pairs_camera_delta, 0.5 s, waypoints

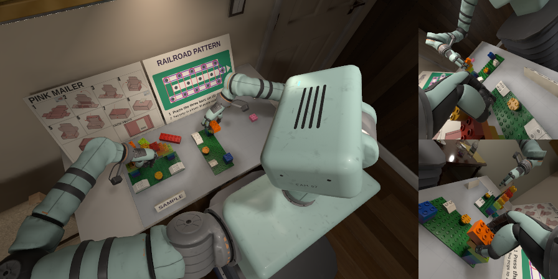R 13 -59 824, -3 52 86, -87 41 -27, 26, tips 12 17 104, 18 55 105, 3 56 105. L -209 92 709, -2 52 86, -87 41 -27, 0, tips 18 -36 68, 15 -37 103, 5 -37 63. Base. Camera 798, 4 -51 -86

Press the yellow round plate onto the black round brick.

R: position x=+3 y=+0 z=-8 rotation rx=+0.1 ry=+0.1 rz=+0.0 grip=-15 thumb thumb_x=+2 thumb_y=+20 thumb_z=-5 index index_x=-1 index_y=-11 index_z=-3 middle middle_x=+1 middle_y=-6 middle_z=-2 | L: position x=+0 y=+0 z=+0 thumb thumb_x=+0 thumb_y=-1 thumb_z=+0 index index_x=+0 index_y=-1 index_z=+0 middle middle_x=+0 middle_y=+0 middle_z=+0
